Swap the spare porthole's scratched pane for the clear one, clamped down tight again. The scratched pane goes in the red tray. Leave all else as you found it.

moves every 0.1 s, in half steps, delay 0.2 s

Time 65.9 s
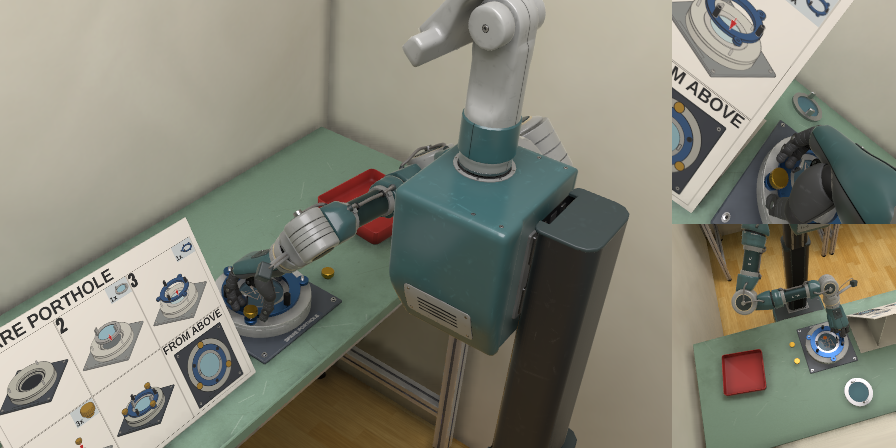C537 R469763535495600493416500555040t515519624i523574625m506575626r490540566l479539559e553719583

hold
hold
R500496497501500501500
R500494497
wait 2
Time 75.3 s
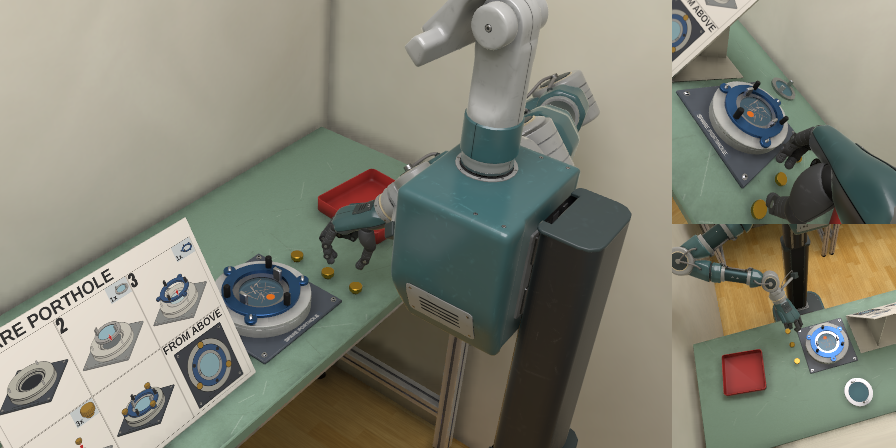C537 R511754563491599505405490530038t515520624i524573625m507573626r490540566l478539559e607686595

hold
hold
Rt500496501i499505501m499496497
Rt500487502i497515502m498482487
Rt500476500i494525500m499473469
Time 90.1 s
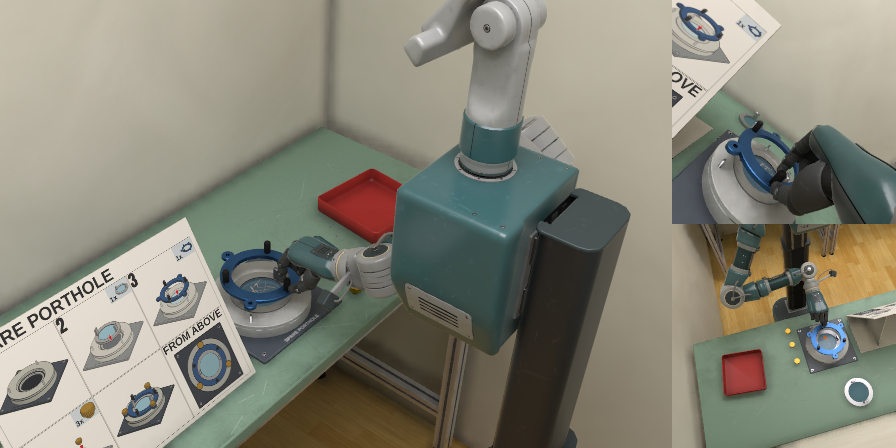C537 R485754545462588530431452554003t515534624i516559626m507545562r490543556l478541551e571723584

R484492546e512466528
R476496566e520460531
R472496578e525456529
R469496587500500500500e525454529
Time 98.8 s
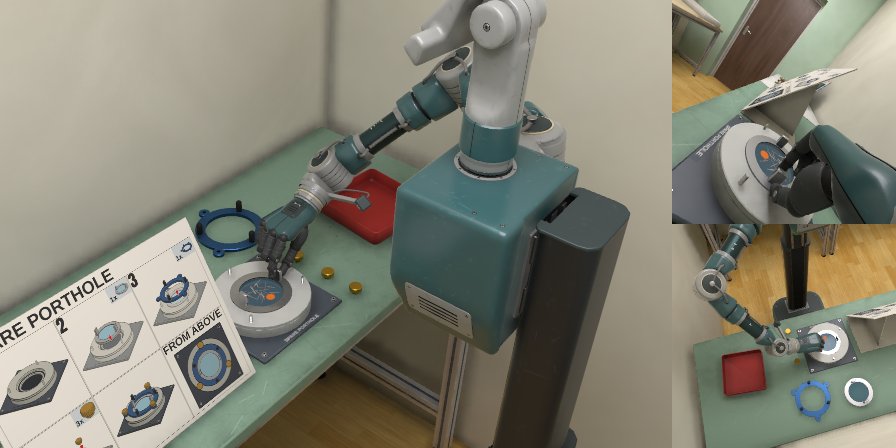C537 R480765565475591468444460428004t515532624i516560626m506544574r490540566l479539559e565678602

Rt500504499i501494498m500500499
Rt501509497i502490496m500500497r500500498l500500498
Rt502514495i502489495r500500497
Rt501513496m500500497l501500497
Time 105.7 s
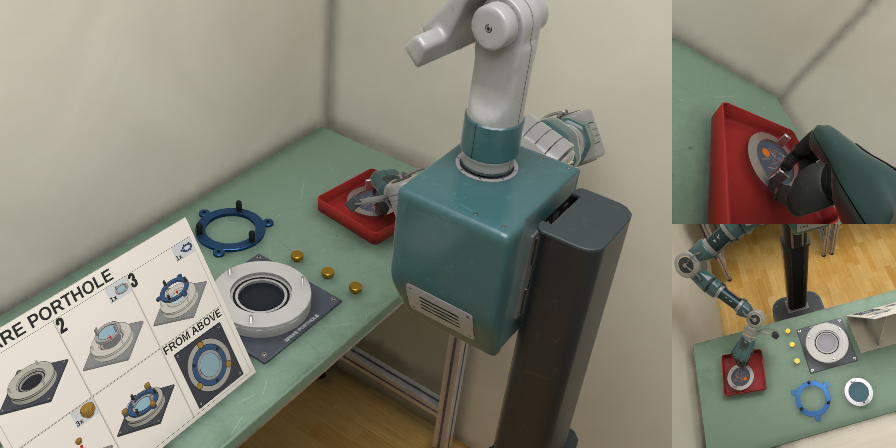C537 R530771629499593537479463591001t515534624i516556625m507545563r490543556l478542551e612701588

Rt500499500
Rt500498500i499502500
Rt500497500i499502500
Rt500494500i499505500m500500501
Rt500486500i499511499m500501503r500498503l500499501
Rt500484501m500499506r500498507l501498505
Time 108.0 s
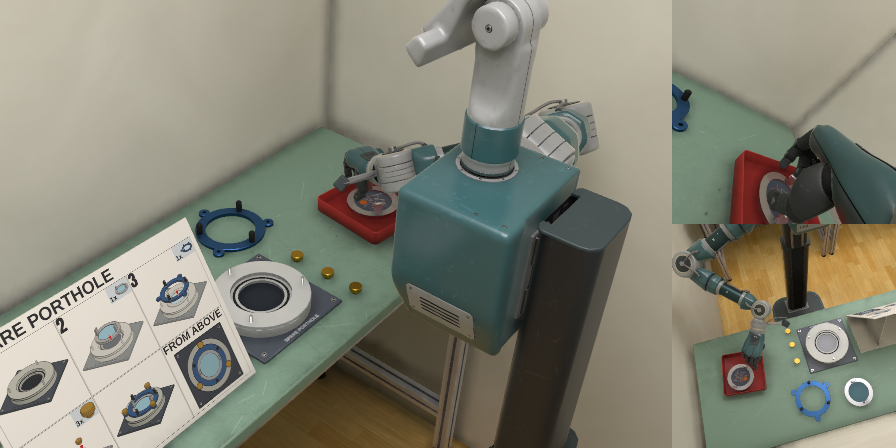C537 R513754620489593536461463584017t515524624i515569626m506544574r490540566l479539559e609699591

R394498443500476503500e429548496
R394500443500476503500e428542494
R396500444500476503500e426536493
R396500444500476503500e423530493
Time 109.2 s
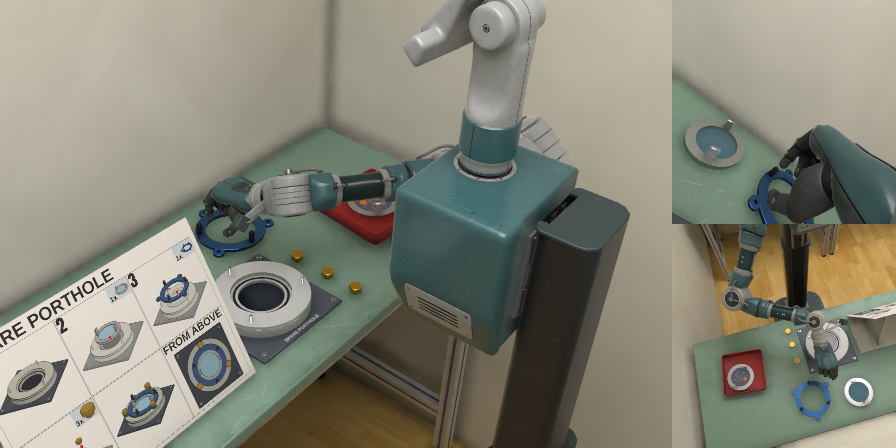C537 R444754584469592524424461553017t515524624i515569626m506544574r490540566l479539559e556720583

R437518465500484503500
R458532477500490503500
R481542488
R497540494500498500500
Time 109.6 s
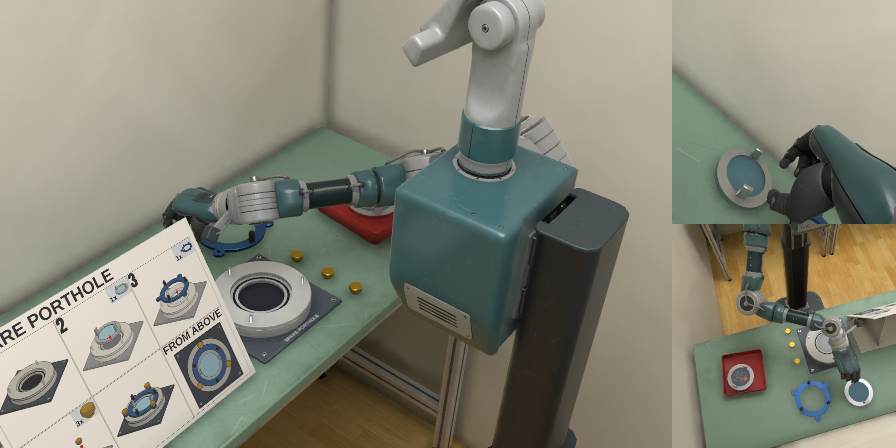C537 R429757576465592520419460543017t515524624i515569626m506544574r490540566l479539559e546721579

R501532496
R501518499
R500508497
hold
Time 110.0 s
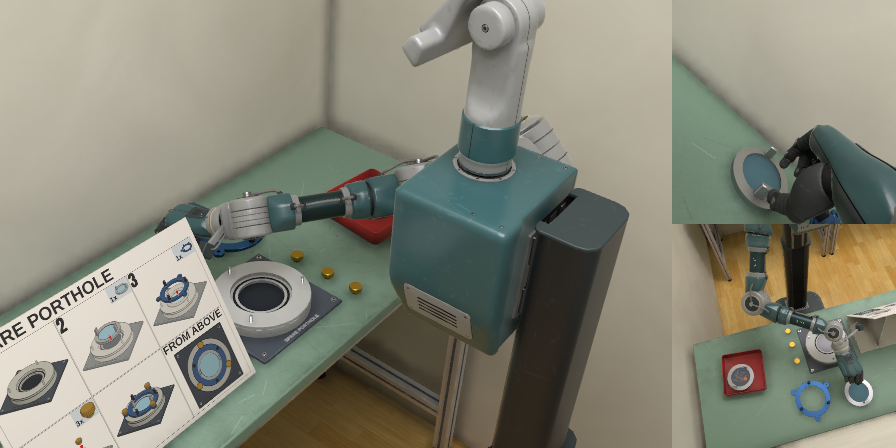C537 R428764575465592519419460542017t515524624i515569626m506544574r490540566l479539559e546723576

hold
R499510499500500503500
R499522499
R499530499
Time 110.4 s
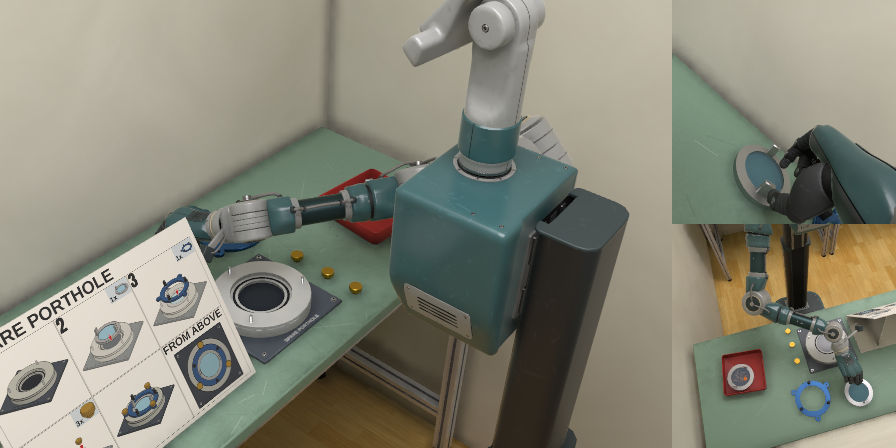C537 R428765575465592519419460542017t515524624i515569626m506544574r490540566l479539559e546724576

R499526499e497504494
R500522497
R501516499
R501508499
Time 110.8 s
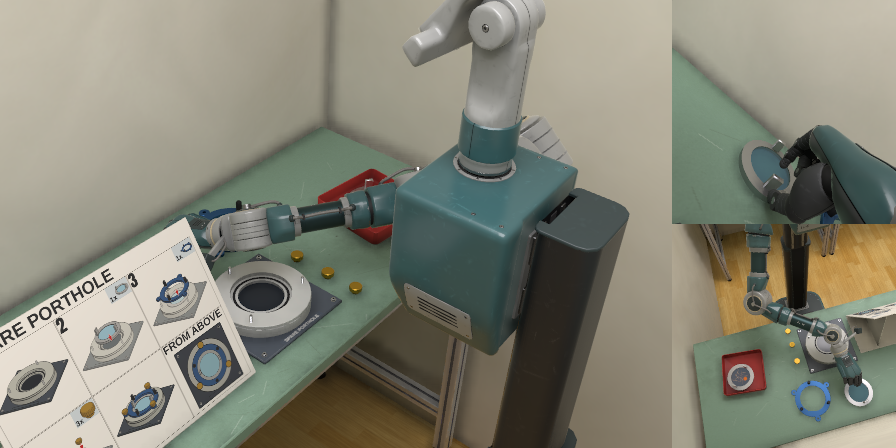C537 R427770575464591519419459542017t515524624i515569626m506544574r490540566l479539559e546725574

hold
hold
Rt500503500i500497500
Rt500505500i500495500
Rt500505500i500495500
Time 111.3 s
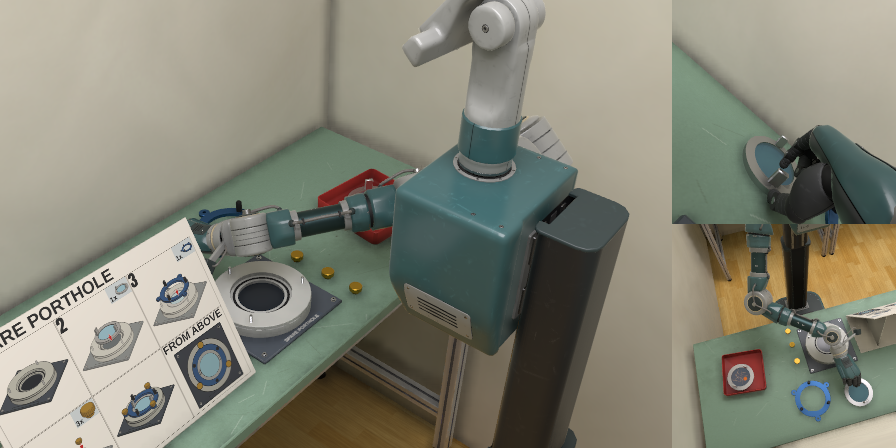C537 R427772575464591519419459542016t515525624i515569626m506544574r490540566l479539559e546726574

Rt500505500i500494500
Rt500505500i500494500
Rt500505500i500494500
Rt500505500i501494500
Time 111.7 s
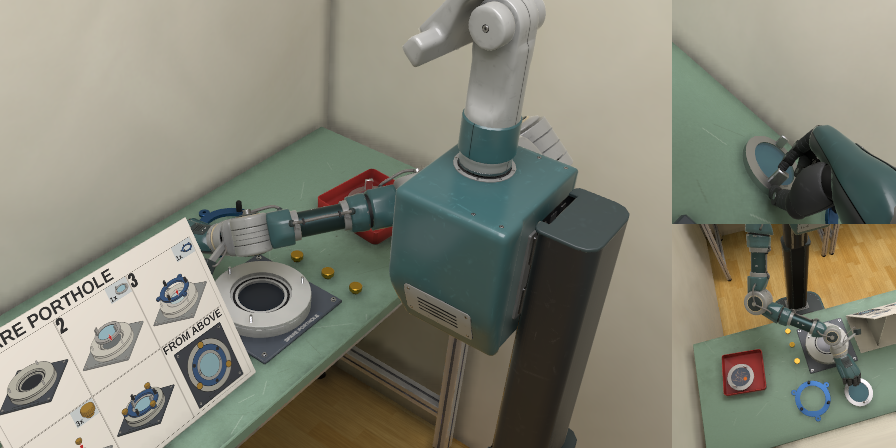C537 R427772575464591519419459542007t515531625i516562626m506544574r490540566l479539559e546726574

Rt500505500i501494500
Rt500500499
Rt500505498i500494498r500500499
Rt500509497i501490496m501500497r500500497l500500498
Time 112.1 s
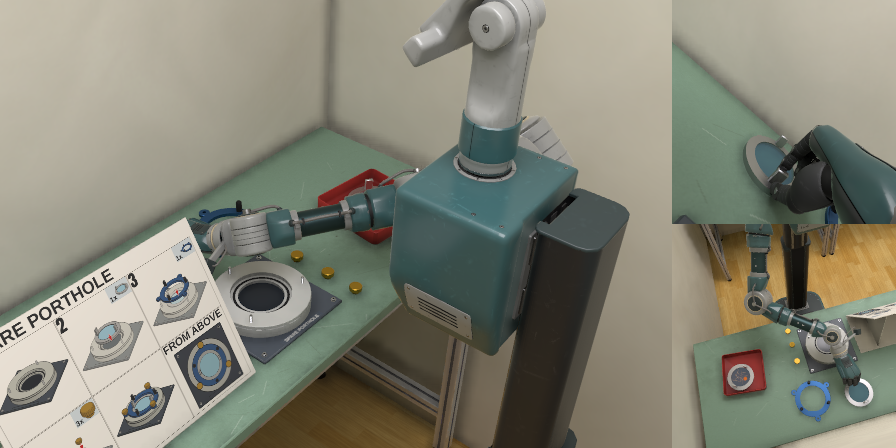C537 R427772575464591519419459542002t515534625i516558627m506544574r490540566l479539559e546726574

Rt501513496i502489495l501500497
Rm500500497r500500497
Rm500500497r500500497l501501497
Rm500500497r500500497
Rm500500497r500500497l500500498
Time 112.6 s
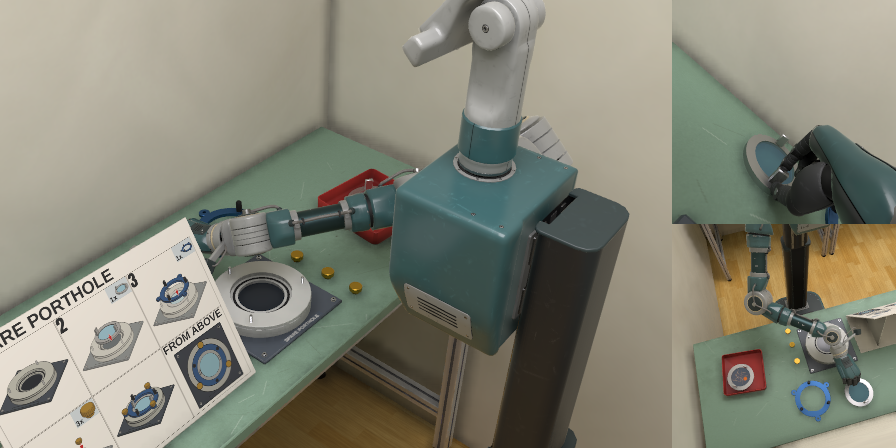C537 R427772575464591519419459542001t515534624i516556625m506544571r490540563l479539556e546726574

Rm500500497r500500497l500500498
hold
Rm500500497r500501498l500501498
R500496497
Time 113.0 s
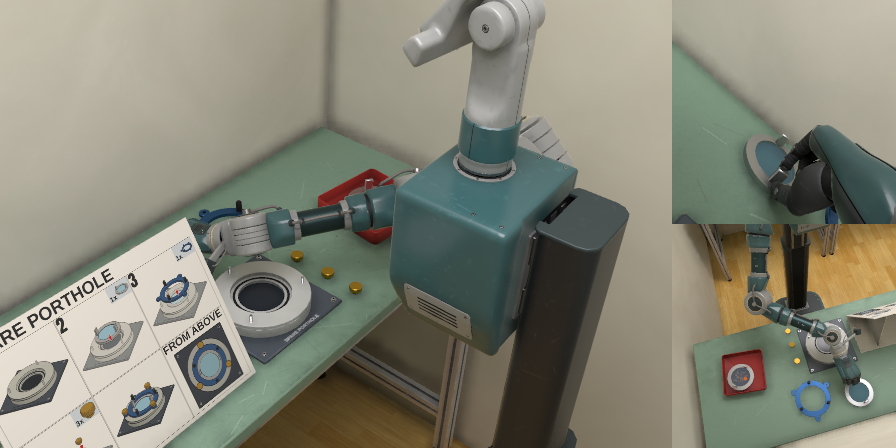C537 R427772575464591519419459542001t515534624i516556625m506544566r490540558l479540553e546726574

R500494497m500500497r500501498
R500490497
R500484497m500501499r499501499l500501499
R501478496
R501466496
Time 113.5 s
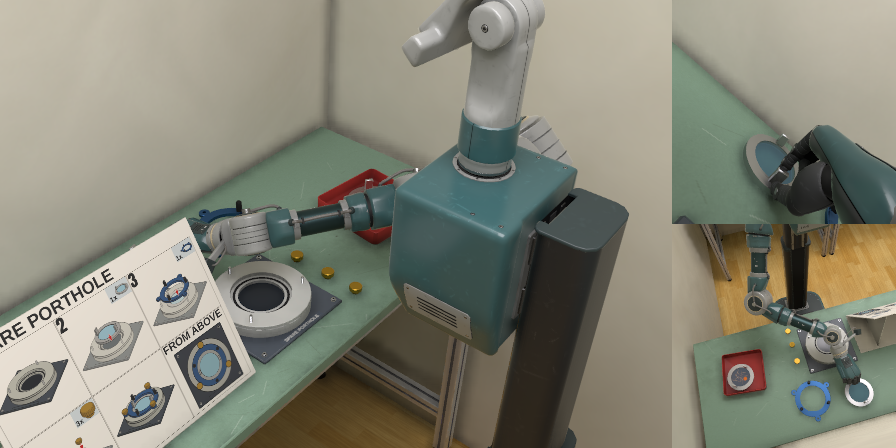C537 R427771575464591519419459542001t515534624i516556625m507544563r490541557l479541552e546725574

R503452497r500502499
R506434497501496501500
R513426495500490500500e512464537
R532438492500474500500e538456553
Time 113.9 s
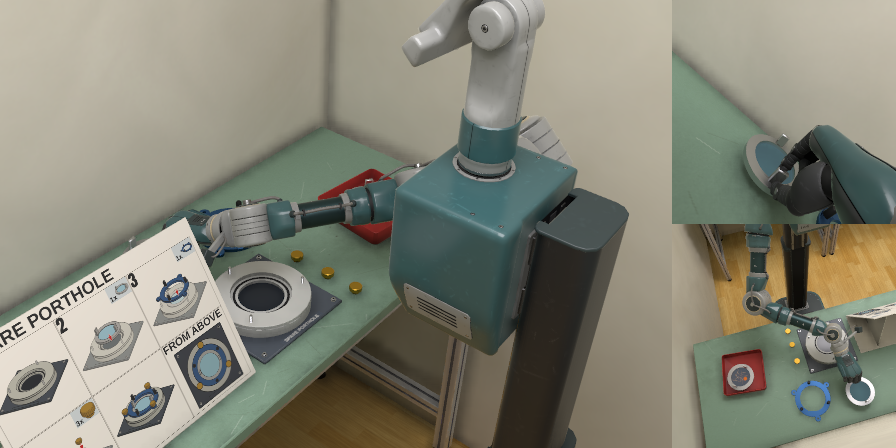C537 R428764575464591519419459542002t515534624i516556625m507545563r490543556l478542551e546723577

R555460489501458501500e566450561
R570482487500450500500
R572492486500446500500
R569498483500446500500
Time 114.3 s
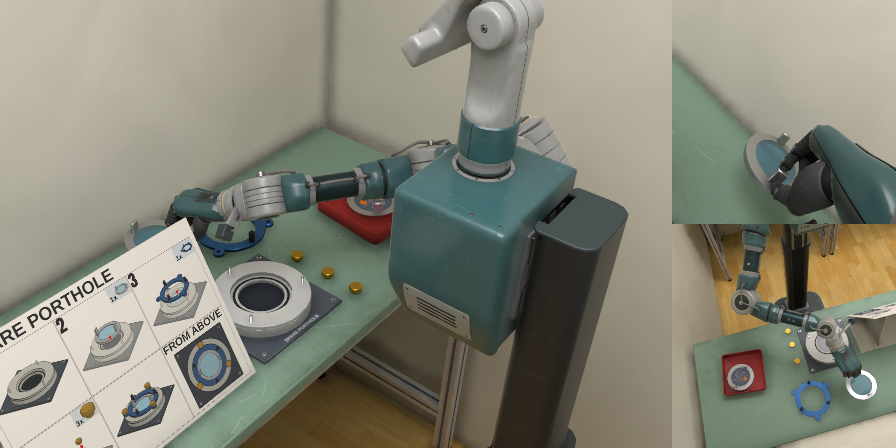C537 R433754574461591513413459528001t515534624i516556625m507545563r490543556l478542551e554716586

R566500483500448500500
R558498486500454500500
R549498489499462501500
R544500489499466501500
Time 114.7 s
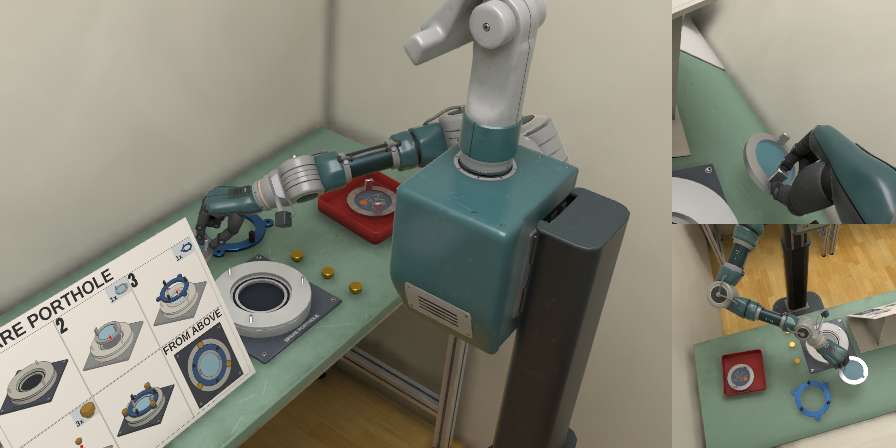C537 R448753571459591499409459495001t515534624i516556625m507545563r490543556l478542551e567702596

R541500489499468501500
R541498492500468500500
R542498493500466500500e453388505
R549498492500462500500e459412497
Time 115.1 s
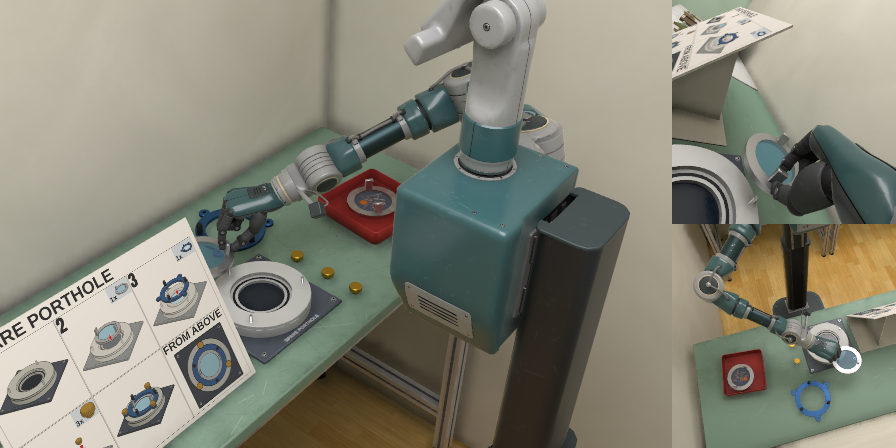C537 R458753569460591487414458470001t515534624i516556625m507545563r490543556l478542551e565676603

R559500487500454497500e472438495
R562500487500452497500e484462496
R561500489500452497500e491478497
R552506489500460497500e496496499
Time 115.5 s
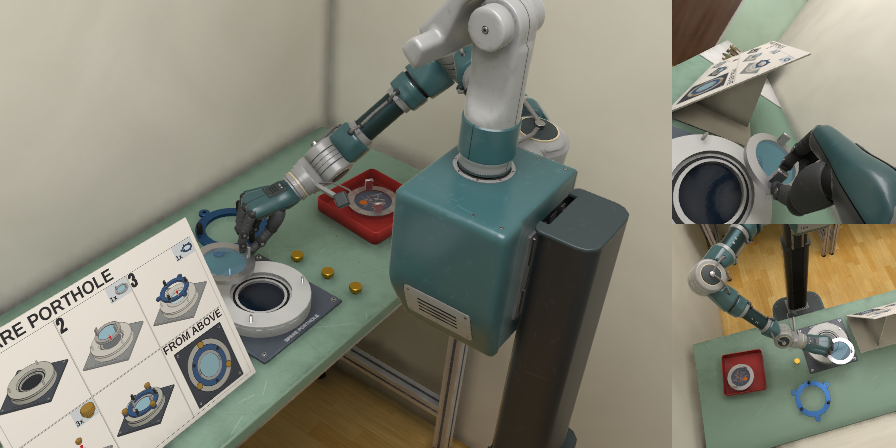C537 R467753568464591478424458451001t515534624i516556625m507545563r490543556l478542551e561664602

R541510492501468499500e501514501
R527516492500478500500e499522501
R513518495e499526501
R504516496t502512496i501491497e497520500
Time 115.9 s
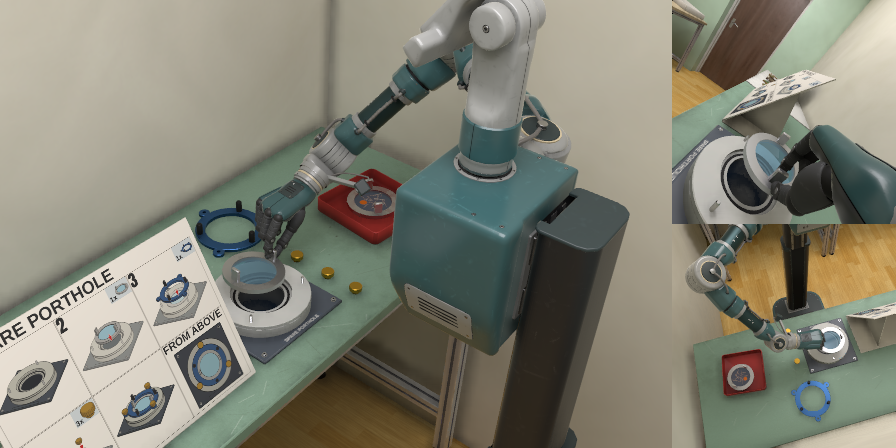C537 R479754566473591469441459430001t515534624i516556625m507545563r490543556l478542551e561663602

Re497512500
hold
R500496497500500500500
hold
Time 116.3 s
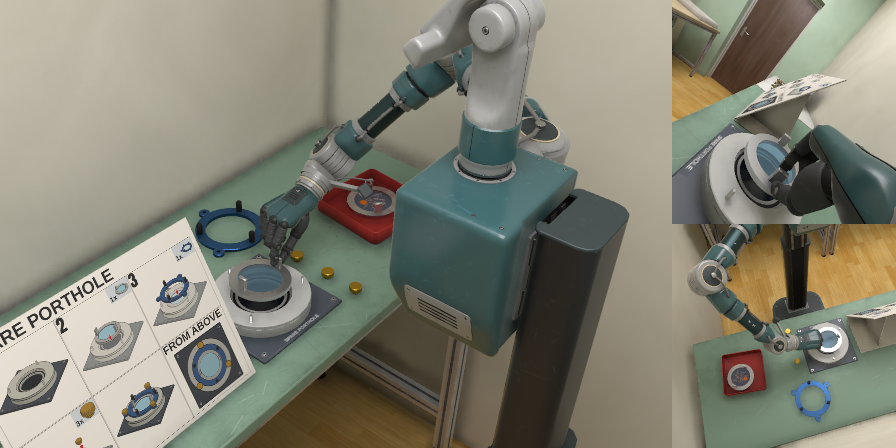C537 R480757566474591468443459429001t515535624i516557626m507545563r490543556l478542551e561665602

R500504497501500499500
R501510499504498496500e497508500
R501516499506498494500e497512500
R501518499e496518502
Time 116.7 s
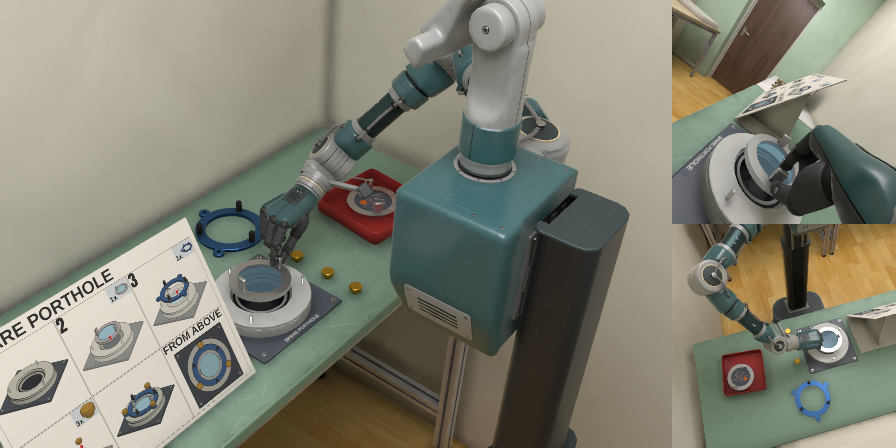C537 R480758566475591469443460428001t516535624i516557626m507545563r490543556l478542551e560665602

R503514497e497516500
Re500510500
hold
hold
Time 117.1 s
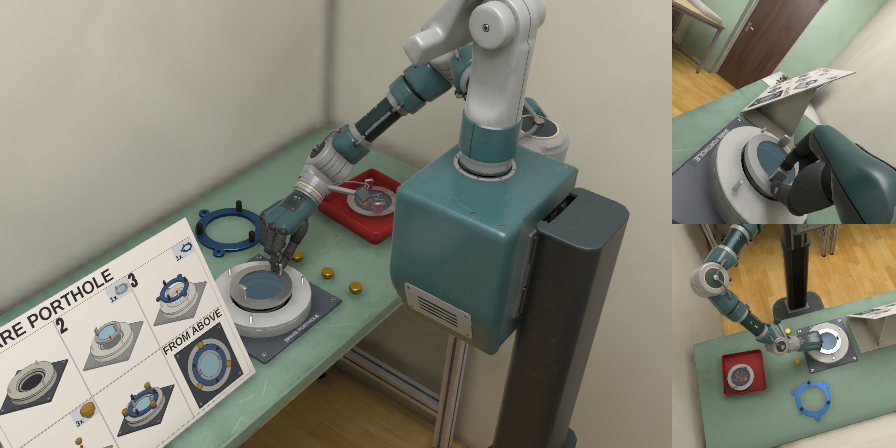C537 R480761566477593471443463427001t516535624i516557626m507545563r490543556l478542551e560668602

hold
R500502497499498501500
R500504497499496504500e506520500
R500506497e510526501
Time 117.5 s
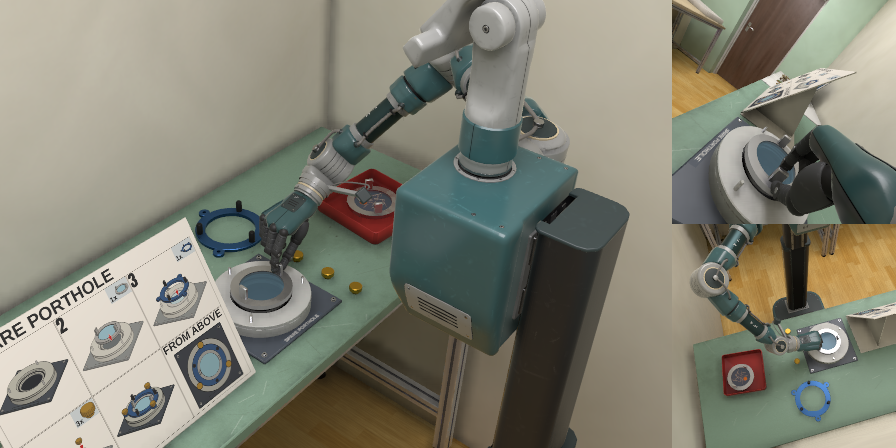C537 R480761566477593471443463427001t516535624i516557626m507545563r490543556l478542551e560668602

R501508499e510522501
R501510499e503520500
R500506497e506518500
R500506497e506516500
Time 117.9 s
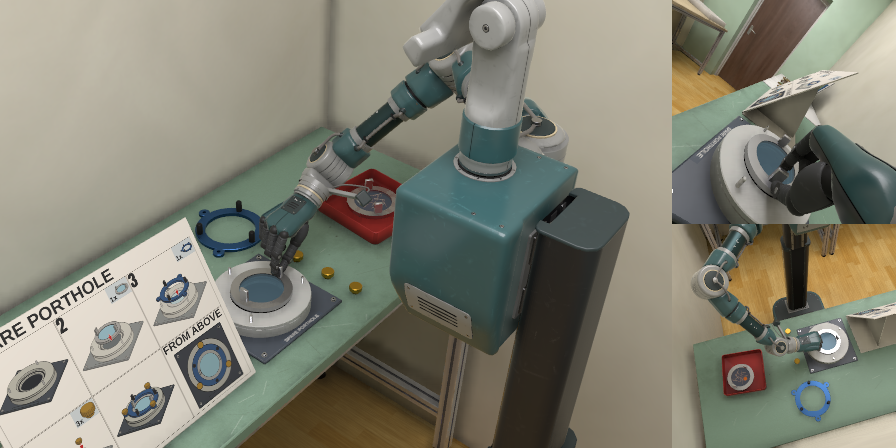C537 R480763566476592470445462426001t516535624i516557626m507545563r490543556l478542551e561672603

R500506497e506516500
hold
R500498497t501511497i502489496
hold
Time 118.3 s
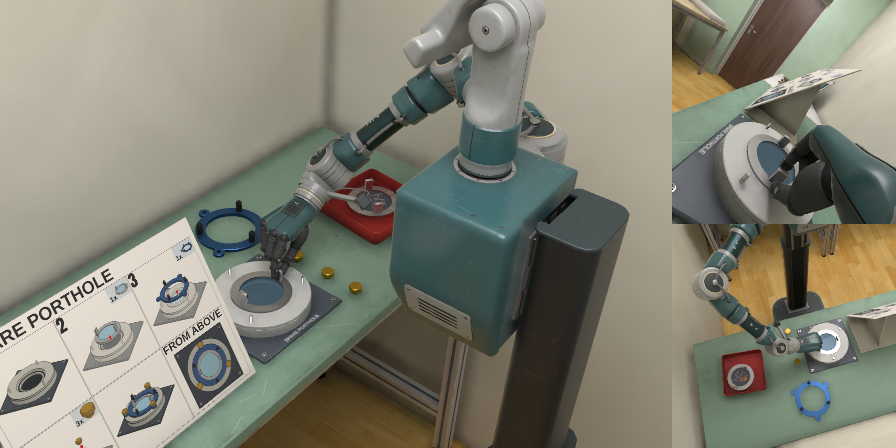C537 R480765566476592470445462426001t516535624i516557626m507545563r490543556l478542551e562675603

hold
R500500497t501506498i501495498
Rt500500499i500501500
Rt500499500e506508500
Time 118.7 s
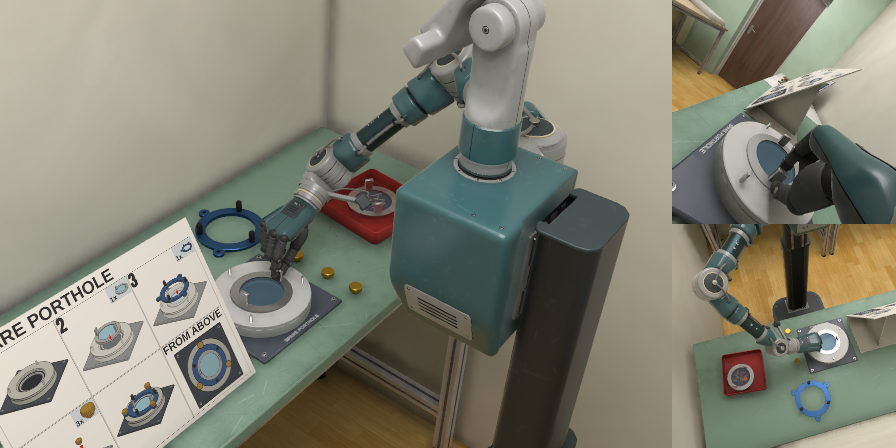C537 R480765566476592470445462426001t516535624i516557625m507545563r490543556l478542551e562675603

Rt500498500i499501500
Rt500498500i499502500
Rt500497500i499503500
Rt500491500i499509499m500498503r500498504l500499503
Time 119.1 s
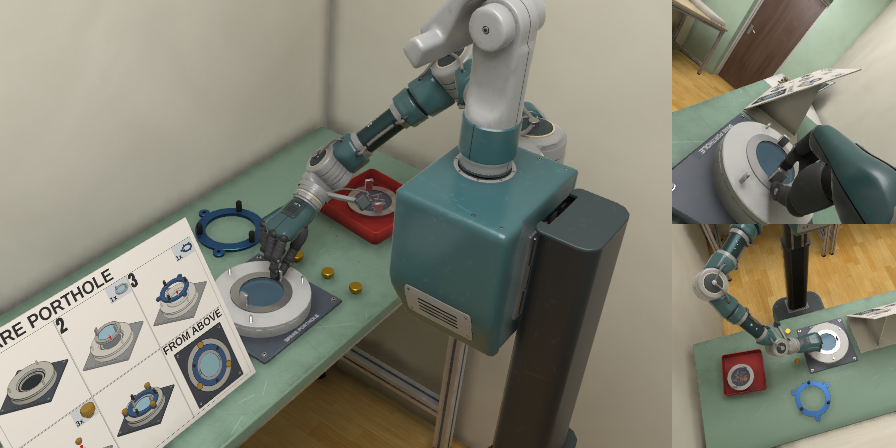C537 R480765566476592470445461426003t516534624i516558626m507545563r490543556l478542551e562676603

Rt500490501i500509500m500499503
Rt500489501i500507500m500499507r500498507l501498506
Rt499490501m500500505
Rt499490501r500500504l500500503
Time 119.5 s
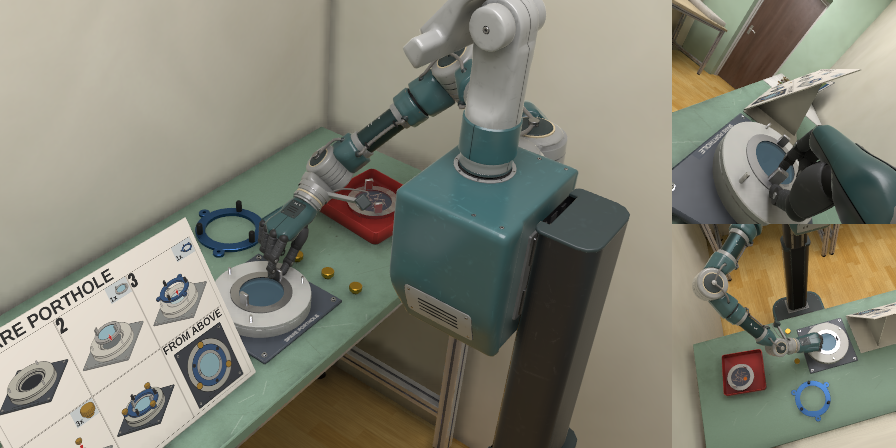C537 R480765566476592469445461426012t516528624i515567625m507544566r490541559l478541554e563676603

Rt499490501m500500502r500500502l500500502
Rm500500502r500500502l500500502
Rt499490501m500500502
R503496497m500500502r500500501e506504500
R503480497t499490501m500500502e510494501
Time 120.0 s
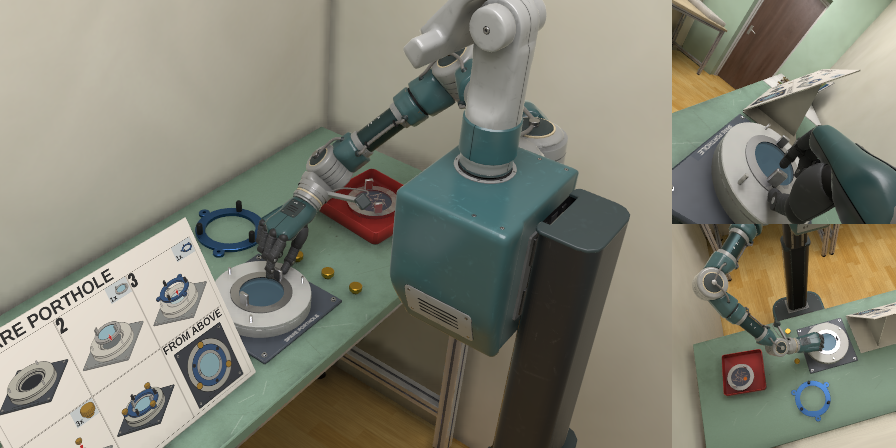C537 R480764566476592469445461426017t515525624i515569625m507543572r490541565l478539559e562675603

R503468497e511484503
R500462497t500502500e506480503
R500472497t501507500e504484501
R500484497t501508500e507494501
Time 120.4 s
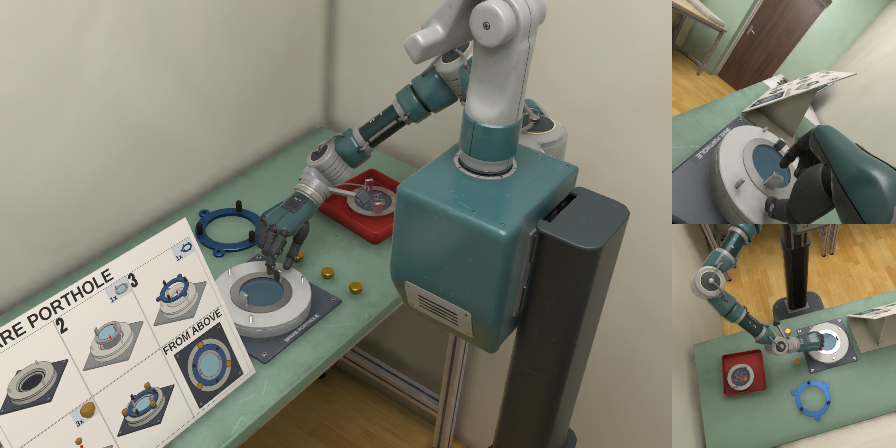C537 R480760566476592469445461426026t514516625i515569625m507543574r490541566l478539559e565672603

Re500502500
hold
hold
hold
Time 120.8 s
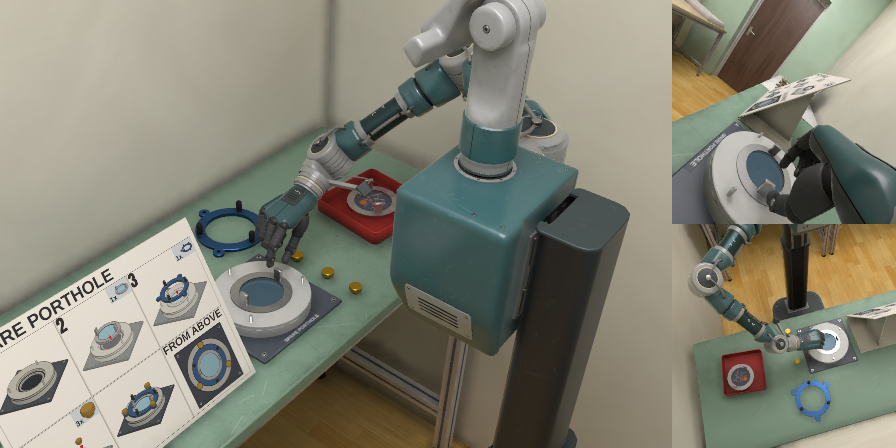C537 R480758566476592470445461426018t515523625i515569625m507543574r490541566l478539559e565672603

hold
R500486503500520500500
R497474511500540500500
R491474527500558503500
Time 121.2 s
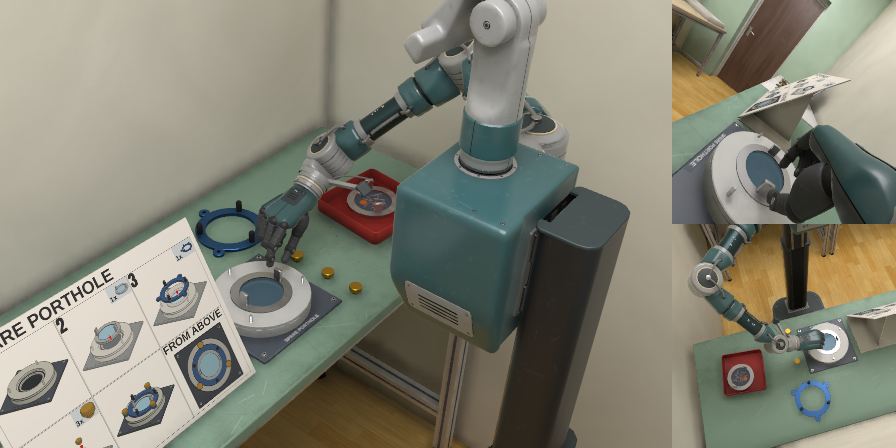C537 R480758566476592470444461427018t516524625i515569625m507543574r490541566l478539559e567671603

R482484541500568503500
R478494551499572501500
R476498557499572501500
R476500557500574503500
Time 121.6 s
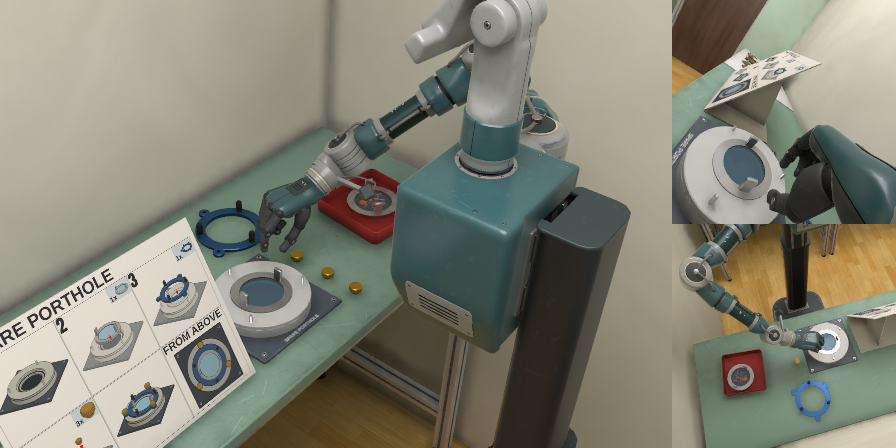C537 R477753573465592482419461456017t515524625i515569625m507543574r490541566l478539559e580673603

R477500558501574501500
R479498560501574501500e515572484
R474498559500574503500
R471500556500574503500
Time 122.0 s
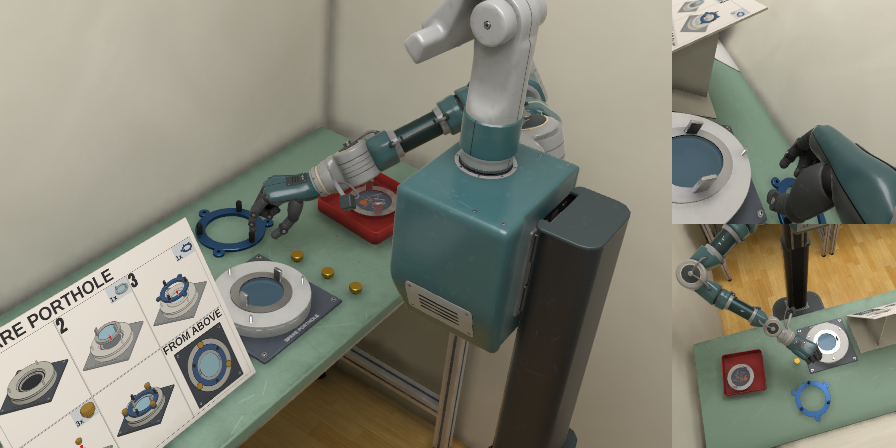C537 R472754584460592499408460496017t515524625i515569625m507543574r490541566l478539559e586684601

R473506554500572503500
R475522546501564501500e445548488
R480538536501550501500e445544486
R488544519501528501500
